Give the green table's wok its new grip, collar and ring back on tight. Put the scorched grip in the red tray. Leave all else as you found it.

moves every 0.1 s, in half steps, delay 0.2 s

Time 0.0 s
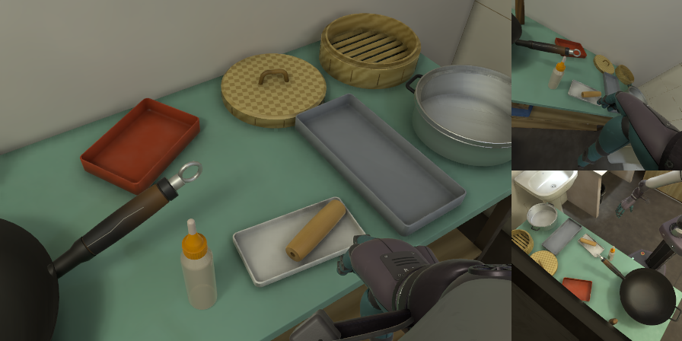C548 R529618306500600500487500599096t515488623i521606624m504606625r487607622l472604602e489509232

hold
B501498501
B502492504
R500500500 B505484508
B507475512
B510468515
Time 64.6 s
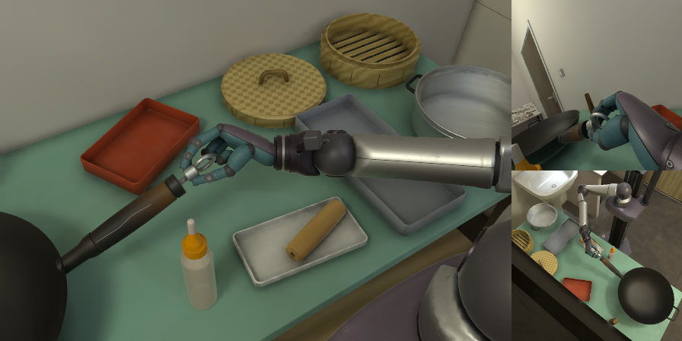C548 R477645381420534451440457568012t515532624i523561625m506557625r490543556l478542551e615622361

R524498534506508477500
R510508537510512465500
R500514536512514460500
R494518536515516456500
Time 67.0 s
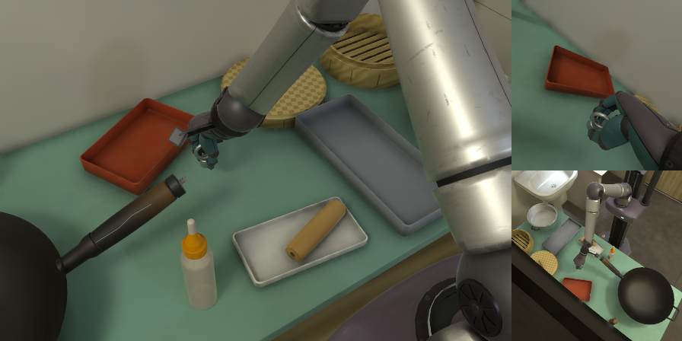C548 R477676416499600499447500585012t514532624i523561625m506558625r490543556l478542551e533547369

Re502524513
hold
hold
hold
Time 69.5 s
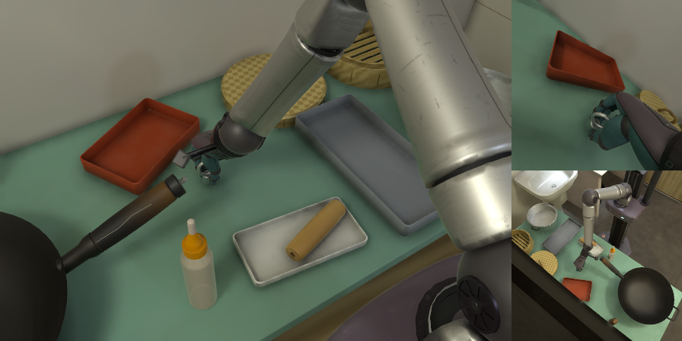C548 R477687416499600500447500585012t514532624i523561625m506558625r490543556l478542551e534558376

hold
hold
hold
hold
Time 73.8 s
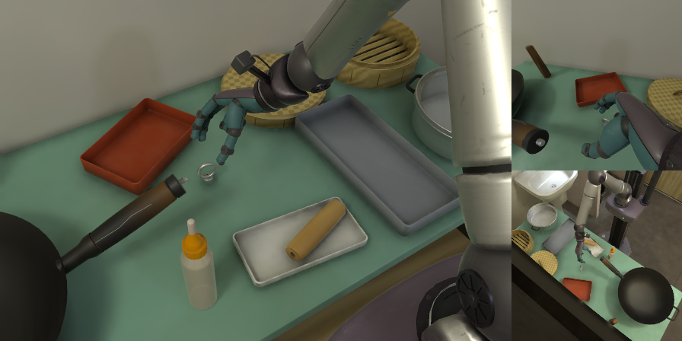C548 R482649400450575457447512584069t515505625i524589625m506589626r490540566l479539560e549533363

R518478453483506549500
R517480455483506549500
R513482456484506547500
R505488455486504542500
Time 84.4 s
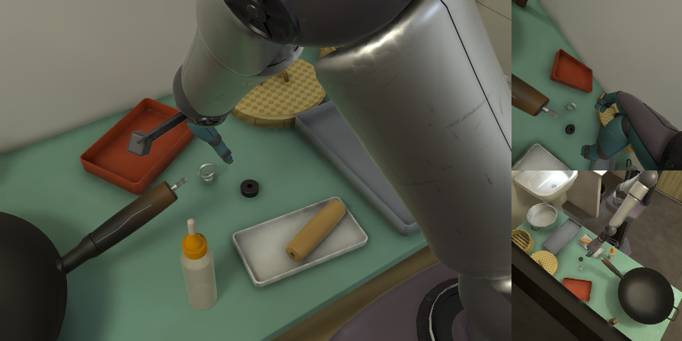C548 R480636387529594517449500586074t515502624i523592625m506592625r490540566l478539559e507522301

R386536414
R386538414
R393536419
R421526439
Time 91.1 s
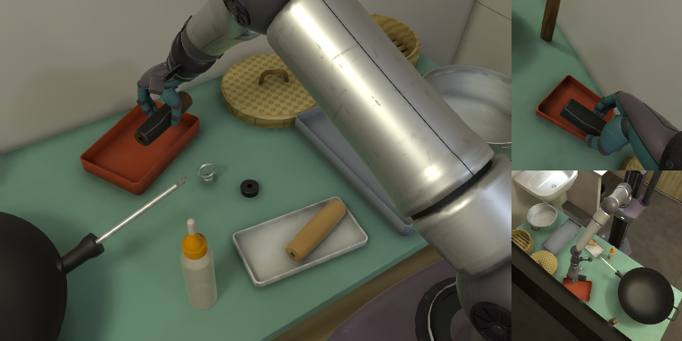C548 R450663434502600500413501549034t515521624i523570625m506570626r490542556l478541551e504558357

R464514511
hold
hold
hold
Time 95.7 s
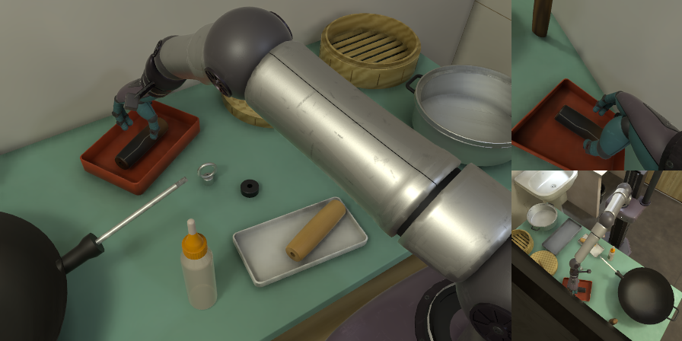C548 R440673438500600500412500548055t515511624i524581625m506582625r490540566l479539560e500576361

R606456424497506501500e555374483
R614466414497506501500
R619470412497506501500
R619470412496506501500
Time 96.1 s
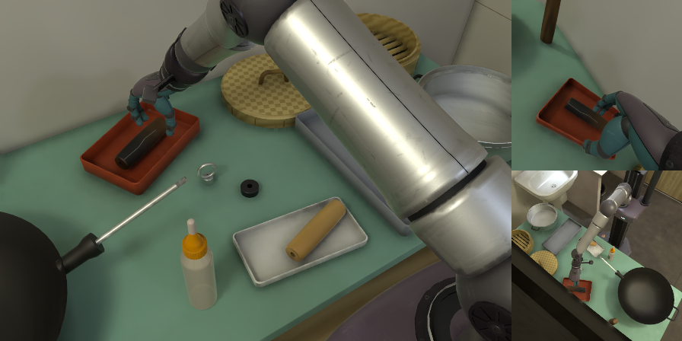C548 R453664429499600500414499551055t515511624i524581625m506582625r490540566l479539560e506557358

R621472413496506501500e587410488
R621476413496506501500e582422484
R623484413496506501500e572432480
R624492416497506501500e562444479
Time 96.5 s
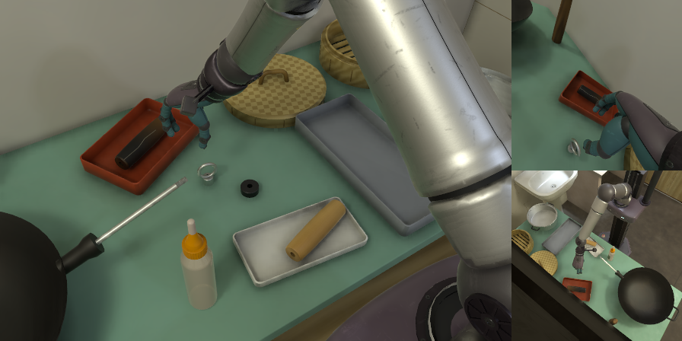C548 R473659414498600498416499554055t515511624i524581625m506582625r490540566l479539560e522537356

R627500419497508501500
R628510421497508501500
R629520426496508501500
R628530430496508501500
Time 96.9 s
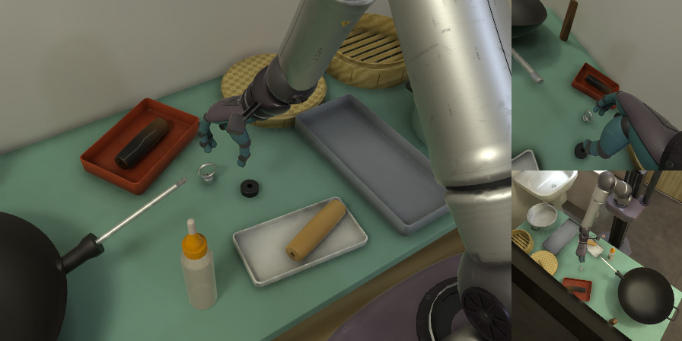C548 R492659402497600497418499558055t515511624i524581625m506582625r490540566l479539560e531529353

R626536433496510501500
R626542435497510501500
R626546435497510503500
R626548435497508503500
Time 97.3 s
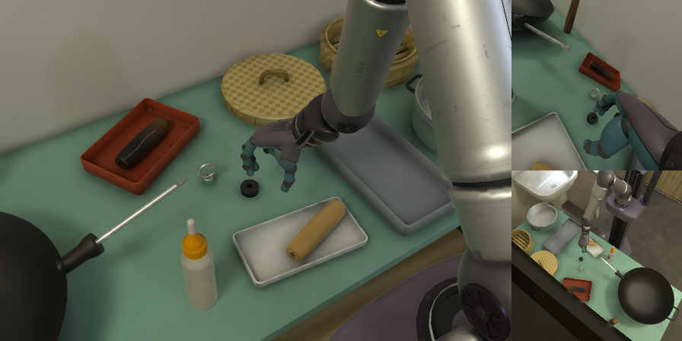C548 R510663392496600495421500561055t515511624i524581625m506582625r490540566l479539560e534528354

R605540447497508501500
R569526465
hold
hold
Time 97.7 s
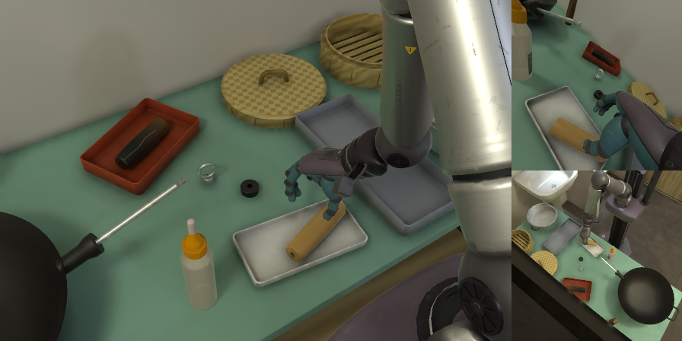C548 R529671383494600494424500565055t515511624i524581625m506582625r490540566l479539560e539534362

hold
hold
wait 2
R501522496e502522518
R499544496
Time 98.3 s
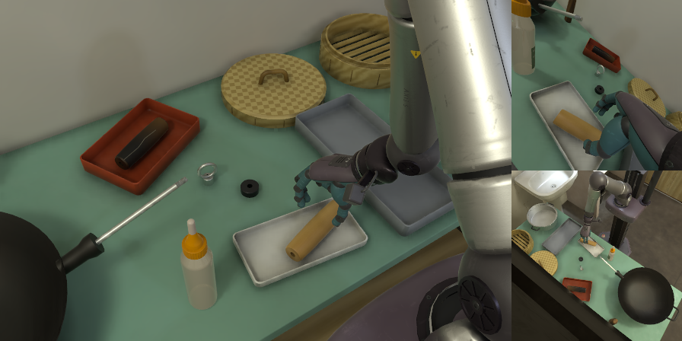C548 R530671382495600494424500565055t515511624i524581625m506582625r490540566l479539560e539535362

R501556496
R501556498499500502500
R501552498e473560535
R501548498e463560527
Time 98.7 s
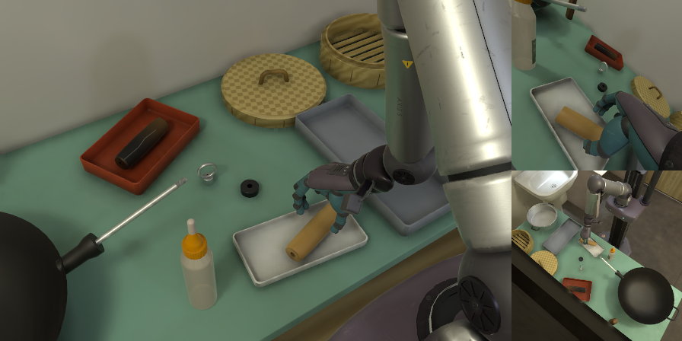C548 R530678382495600494424500565055t515511624i524581625m506582625r490540566l479539560e538542368

R501534498e463544517
Re476526509
hold
hold
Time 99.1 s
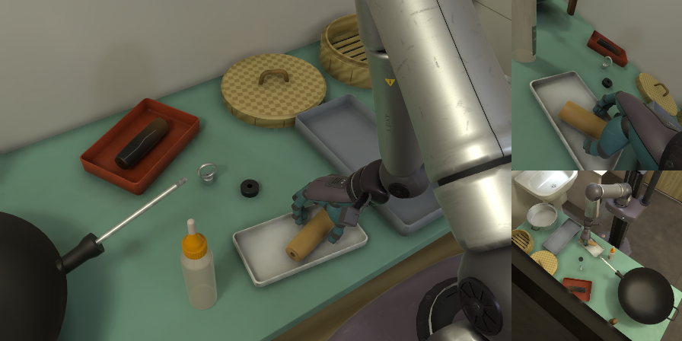C548 R530685381494600493424500565055t515511624i524581625m506582625r490540566l479539560e533549371

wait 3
Rt500506500i500495500m500495500
hold
Ri500495500
Rt500504500i500495500m500496500
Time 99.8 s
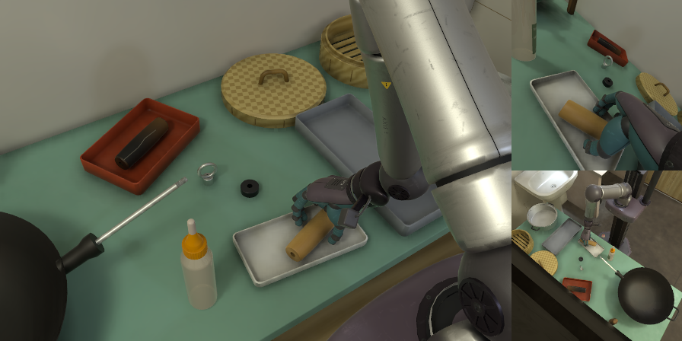C548 R530685381494600493424500565050t515514624i524579625m506580625r490540566l479539560e533550371

Rt500504500i500495500m500496500
Ri500496500m500496500
Rt500504500i500496500m500496500
Ri500496500m500496500
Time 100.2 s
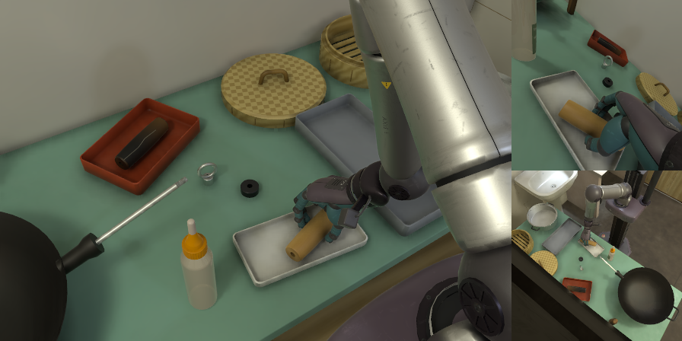C548 R530685381494600493424500565040t515519624i524573625m506575625r490540566l479539560e533550371

Rt500499500i500501500m500496500
Rt500501500i500499500m500501500
Rt500508499i500497499m500498499r500500499l500500499
Rt501515497i499493498m500495498r500500497l500500497
Rt501518496i499491498m500492498
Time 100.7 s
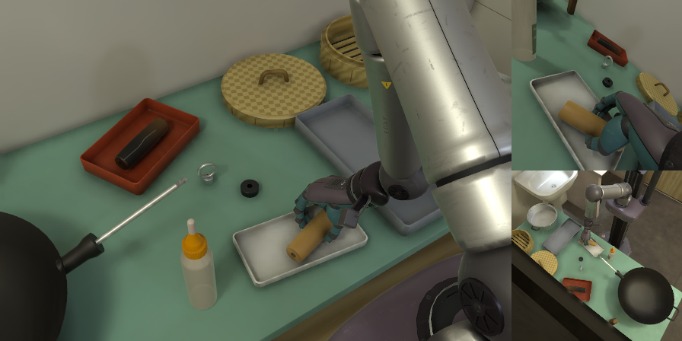C548 R530685381494600493424500565037t515519624i524571625m506572625r490540566l479539560e533550371

Rr500500497l501500497
Ri499491499m499492498r500500497l501501497
hold
Ri499491498r500500497l500500498
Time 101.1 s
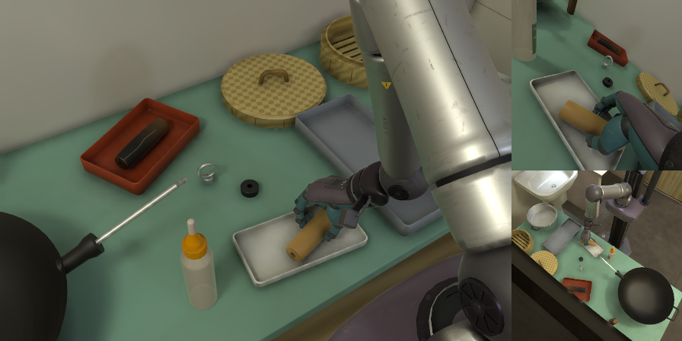C548 R530685381494600493424500565034t515522624i524571625m507571625r490540562l479539556e533550371

Rr500501497l500500498
hold
Rr500501498l500501498
hold
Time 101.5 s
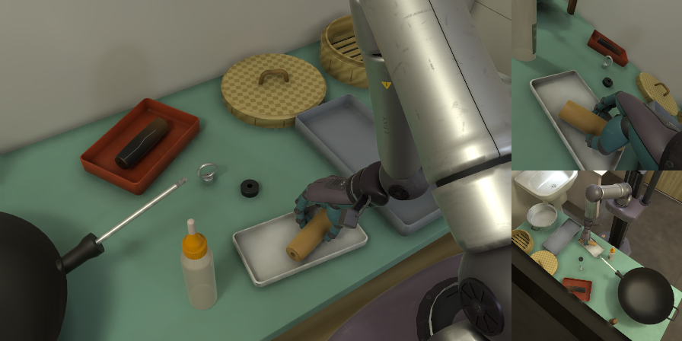C548 R530685381494600493424500565033t515522624i523570625m506571625r490540559l479540554e533550371

hold
R501492498r499501499l500501499
R501478498
R498450499503502499500
R491416501505504498500r500502499
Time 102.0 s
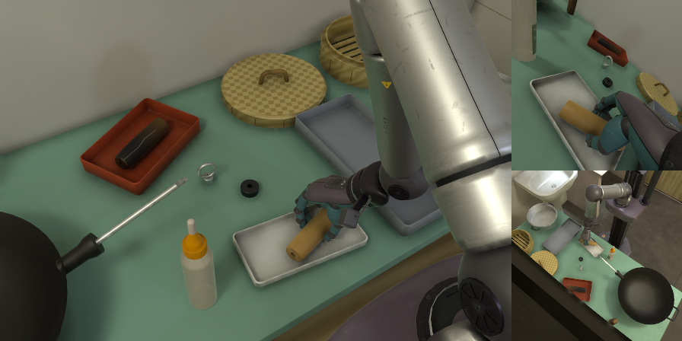C548 R530684381494600493424500565034t515522624i523570625m506571625r490542557l478542552e533549371

R482388502508506496500
R474374502508508496500
R463374504510508495500e514378372
R450380510515512494500e513390365
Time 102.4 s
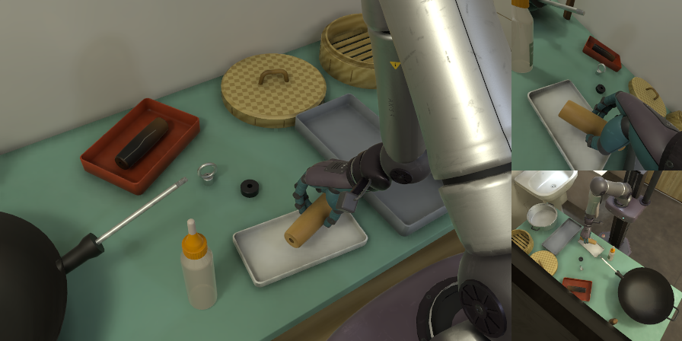C548 R528672382495600496425499567033t515522624i523570625m506571625r490543556l478542551e533539364

R435390518520516492500
R419402521525520489500
R414418521527520488500
R422438518522518491500
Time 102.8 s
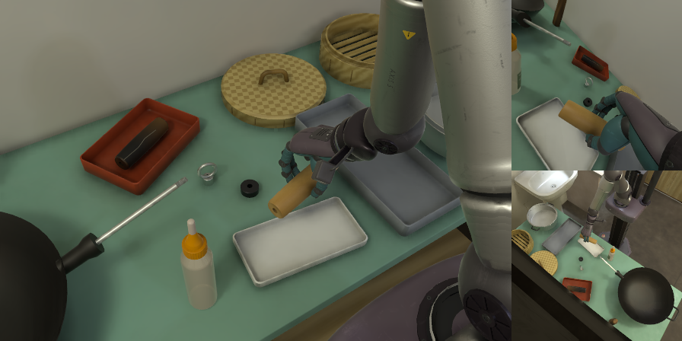C548 R521654385499600505430496571033t515522624i523570625m506571625r490543556l478542551e534521343

R434452513520516492500
R442462514515514493500e428506414
R443466512515514493500e404522397
R439468511517514493500e384540382
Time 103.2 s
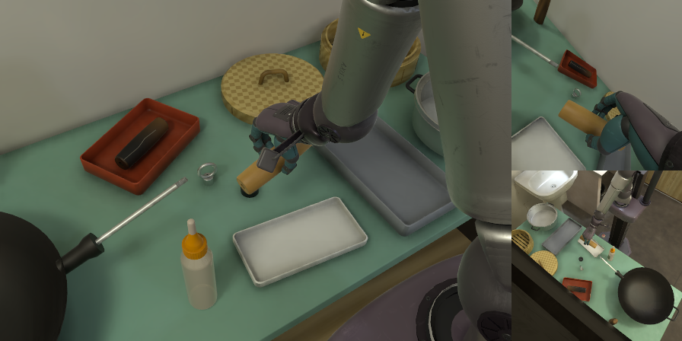C548 R509644388506598517437491577033t515522624i523570625m506571625r490543556l478542551e528515326

R433466511519514494500e382554369
R432470506516510495500e397560376
R434482494514506496500
R448494486
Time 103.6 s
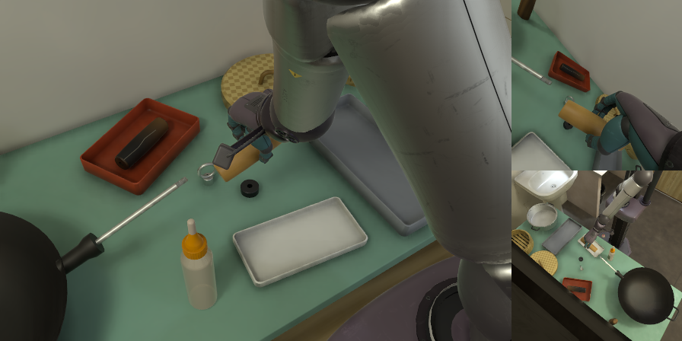C548 R499639391511597524443487581033t515522624i523570625m506571625r490543556l478542551e512519310

R467500486
hold
hold
hold
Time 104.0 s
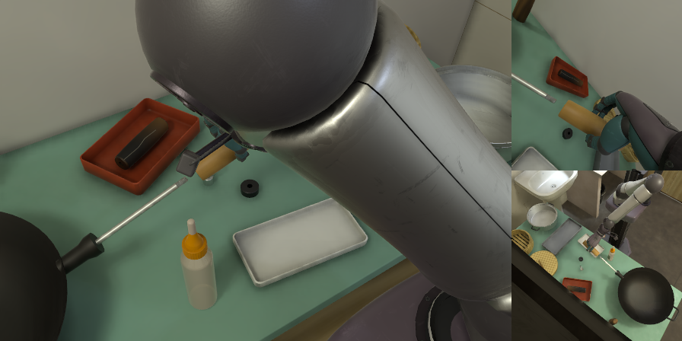C548 R491638389513595528444484581033t515522624i523570625m506571625r490543556l478542551e501527295

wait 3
Rm500493498l501499501
hold
hold
Rl501499501
hold
Rl501499501
hold
hold
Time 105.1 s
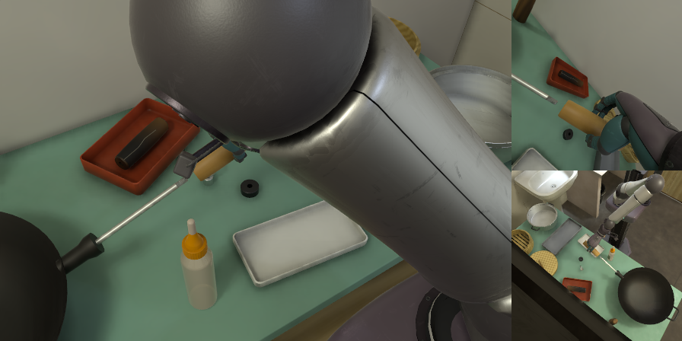C548 R491638389513595528444484581033t515522624i523570625m506571625r490543556l479540553e501528295

hold
R499502497499500502500
R496504494e492508493
R492506493499502504500e489512490
R492506491e487514487
Re491510490
hold
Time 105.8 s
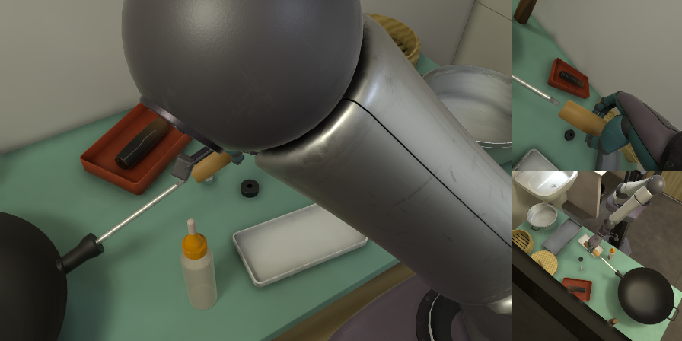C548 R490639388512595528444483581033t515522624i523570625m506571625r490543556l479540553e500528294

R501500498
hold
hold
R503498499
hold
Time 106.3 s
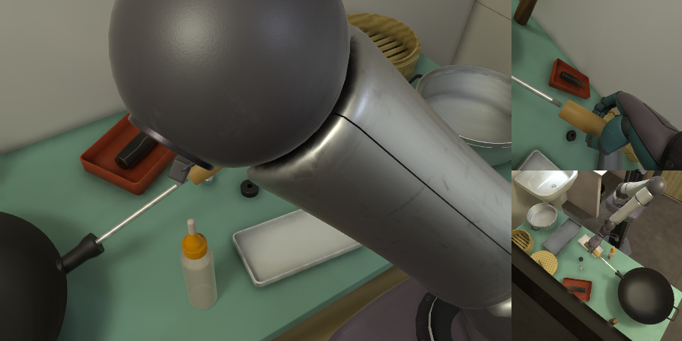C548 R489640388512595527445483582033t515522624i523570625m506571625r490543556l479540553e499530293

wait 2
R501498498e497504497
R499500497e494508492
R496500494e493512489
R494502494e490512486
R494502494e490514486
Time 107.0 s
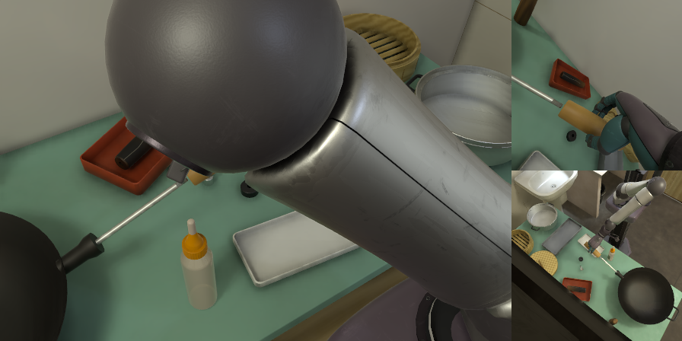C548 R488640388512595527445483582033t515522624i523570625m506571625r490543556l479540553e498530293

R494502494e490514486
R494502494e490514486
Re493510489
hold
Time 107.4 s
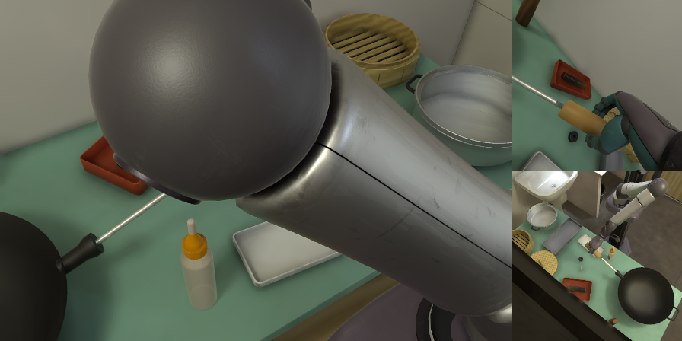C548 R487641387512595527445483582033t515522624i523570625m506571625r490543556l479540553e497532291

hold
hold
hold
hold
hold
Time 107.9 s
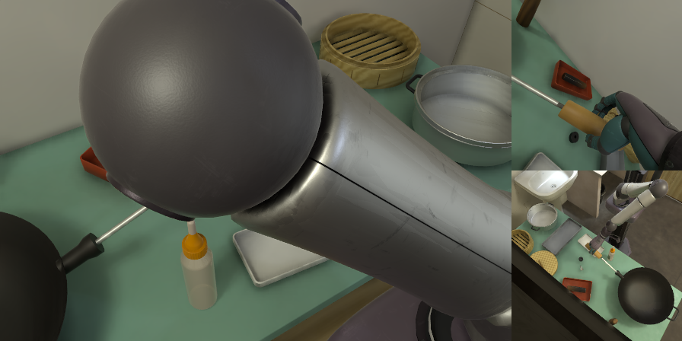C548 R486641386512595527445483582033t515522624i523570625m506571625r490543556l479540553e496533289

R494502494497498501500e494508492
R485508488e491514484
R470512481496500499500e490518480
R462516476494502498500e493514478
R453518471493504496500
R446520467491502495500
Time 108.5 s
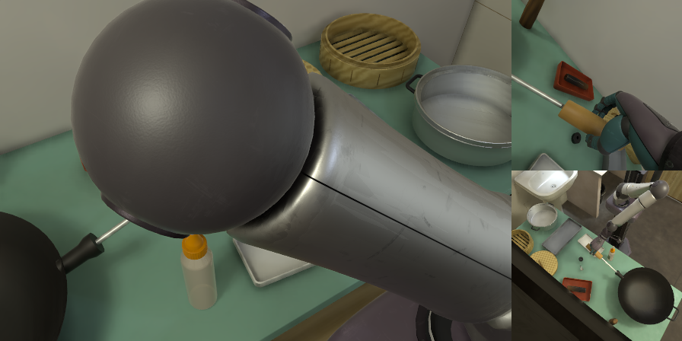C548 R484642385512596526445485582033t515522624i523570625m506571625r490543556l479540553e495535287

R446522467489504494500
R444524466487504494500
R445526469487504494500
R443524468487504494500e508484539
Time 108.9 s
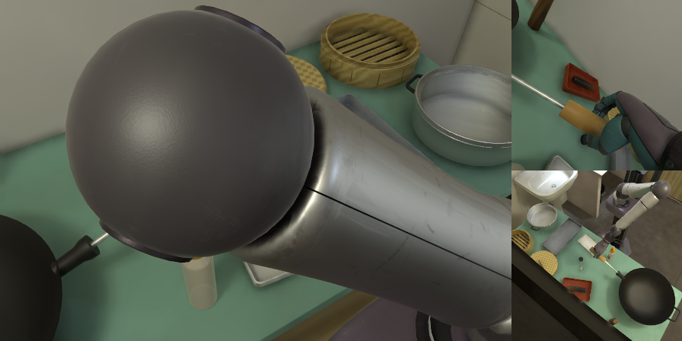C548 R476645380514597522446489583033t515522624i523570625m506571625r490543556l479540553e495535286

R443524468489504494500e508486545
R443524468491504495500e504490544
R443524468e495502528
R446524467496502499500e486512510
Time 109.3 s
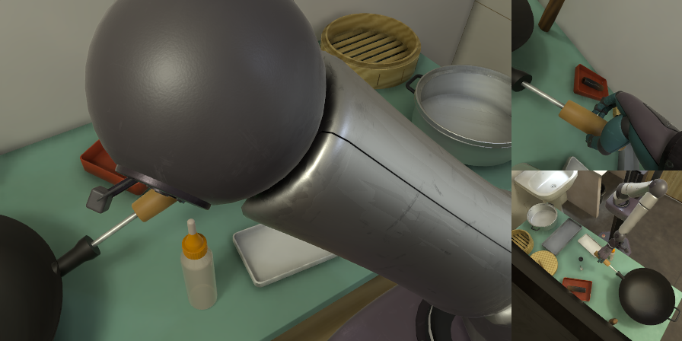C548 R467649375518597515447497585033t515522624i523570625m506571625r490543556l479540553e497532292

R450524468e482520498
R455522470
R466518476
R475514481
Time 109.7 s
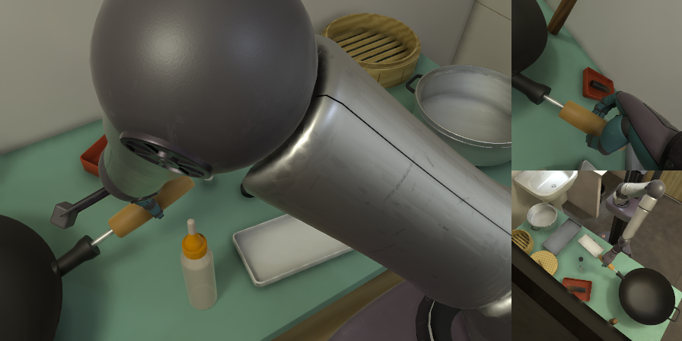C548 R458652370520597512449500586033t515522624i523570625m506571625r490543556l479540553e496533295

hold
R496506494
hold
hold
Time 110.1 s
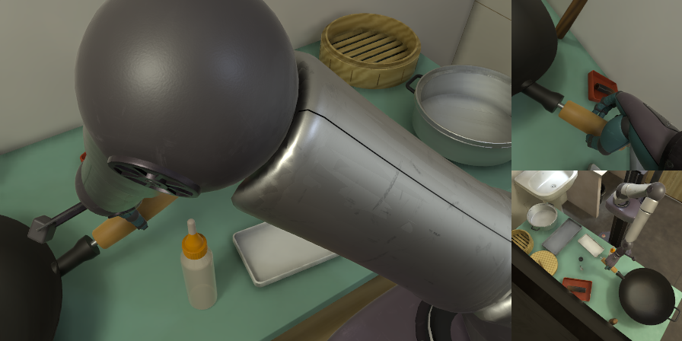C548 R453654367520597512449500586033t515522624i523570625m506571625r490543556l479540553e494535294

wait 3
R503500499501500498500
R501498498
R499500497
R497500497
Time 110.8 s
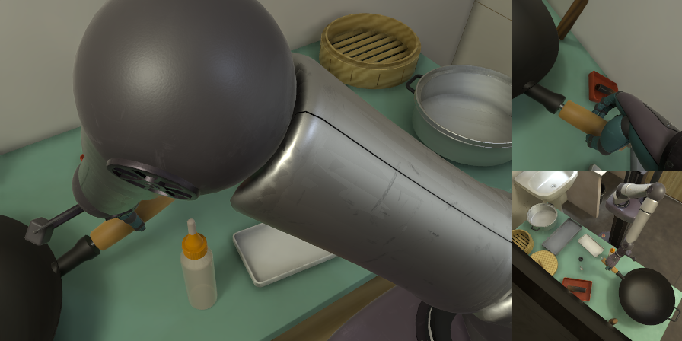C548 R452655366520597512449500586033t515522624i523570625m506571625r490543556l479540553e494535294

R496500494
R496500494e498500506
R498500495e500500506
R499500497e500500506
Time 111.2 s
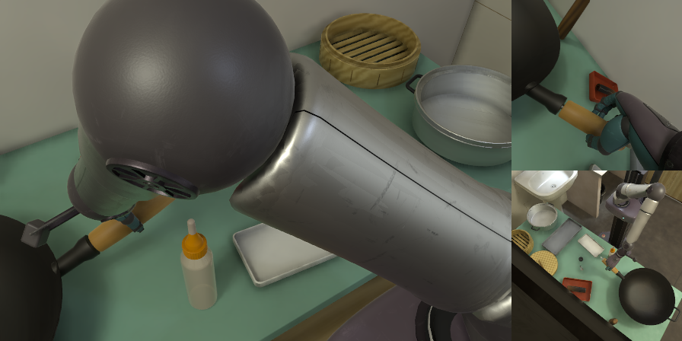C548 R451655366521597512449500586033t515522624i523570625m506571625r490543556l479540553e494535294

Re499500502
hold
hold
hold
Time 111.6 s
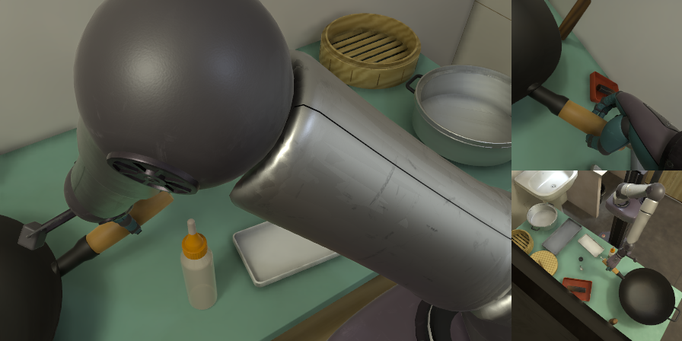C548 R451655365521597512449500586033t515522624i523570625m506571625r490543556l479540553e494535295

hold
Rt501508498i500496499m500496499l500499501
R503498499502500501500t499500500i500499500m500499500l500500501
Rt500498500i500502500m500502500l500501500
Rt500496500i500504500m500505500l500501500
R504498499501500503500t500491500i500512500m500511500r500499502l501500501
R503492499t500486500i500516500m500515500r500498506l500500502
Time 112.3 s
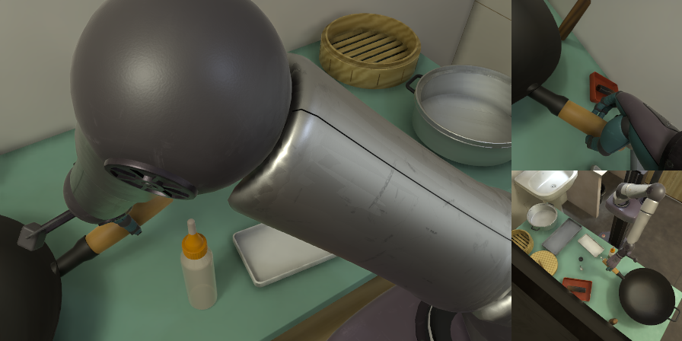C548 R451655365521597513449500586037t515519624i524572625m506572625r490543556l478540553e493535294

R499474497t500489500i500512500r500499504
R494454494r500497504l500500502
R492440493r500498504
R497434497l500500502
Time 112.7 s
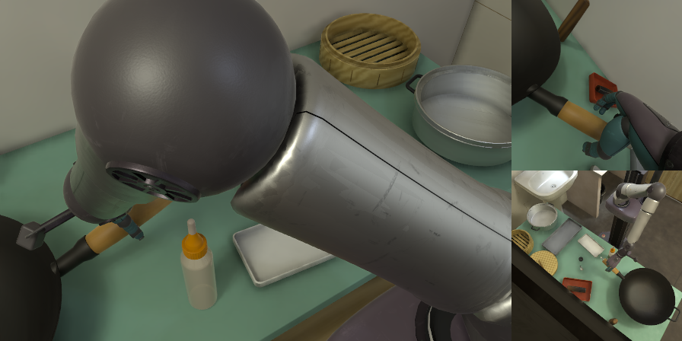C548 R450652365520597513449499586066t515506624i524588625m506587625r490541561l478540555e495534294

R521434513499500502500
R552438533497500503500r500500502l500500502
R585448555496500505500e561450532
R604456567496500507500l501500502e564452537
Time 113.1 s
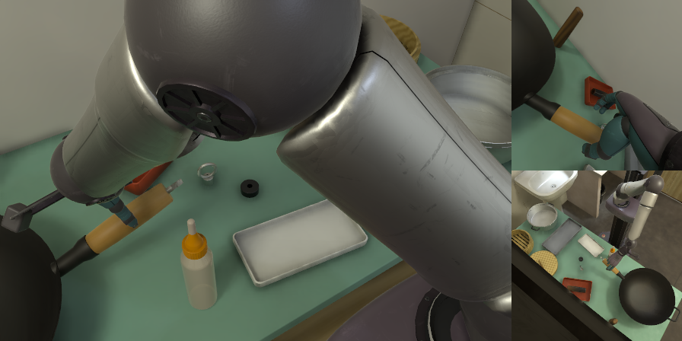C548 R451644365520597513449499586067t515505624i524588625m506588625r490540564l478540557e500528296

R614462575495500509500r500501501e564456541
R618466576493500508500e567458551
R621470580493500508500l500499501
R621478580493498508500
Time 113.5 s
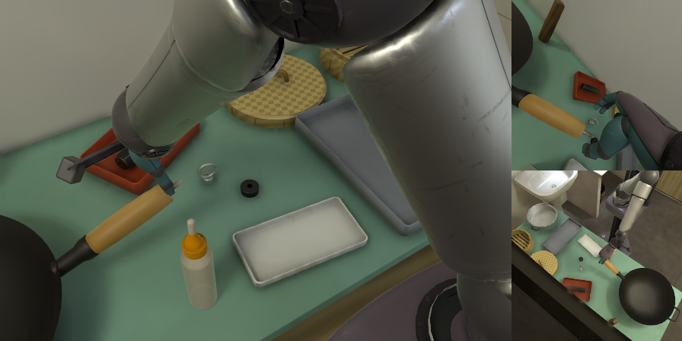C548 R468636377515598510449499586067t515505624i524588625m506588625r490540566l479540559e513518304

R614504581495498509500
R604534580494500511500
R581570572494500511500e464538579
R560598565495500509500e428566581
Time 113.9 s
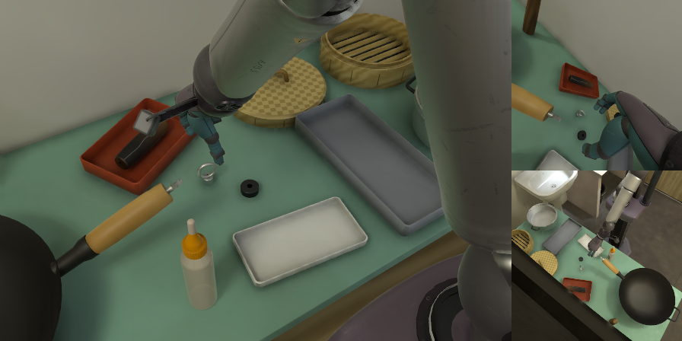C548 R483635388511599507448500585067t515505624i524588625m506588625r490540566l478539560e521515312

R546616558495500509500e404590581
R536624555495500509500e402608583
R534628550495498509500e409618585
R532630549497498509500e425624588
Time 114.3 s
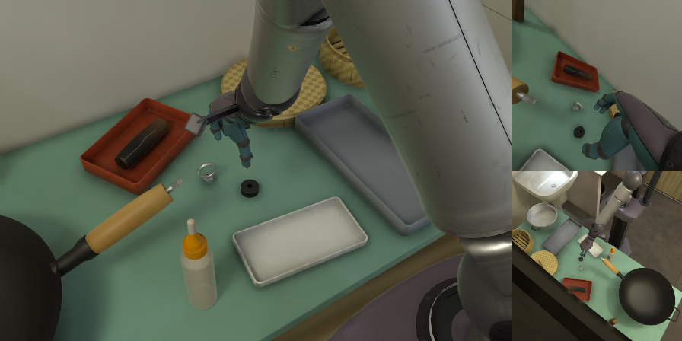C548 R493652400506600503448500585067t515505624i524588625m506588625r490540566l478539560e509527328

R532632549497500509500e443628592
R531626546497500508500
R522592533
R513552517499500504500
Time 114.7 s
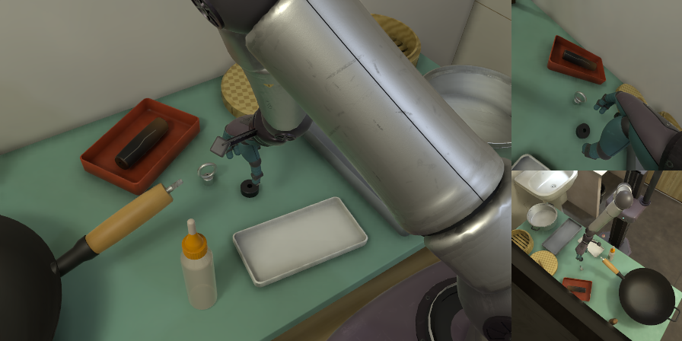C548 R496670407502600501447500585067t515505624i524588625m506588625r490540566l478539560e500541339

hold
hold
hold
hold
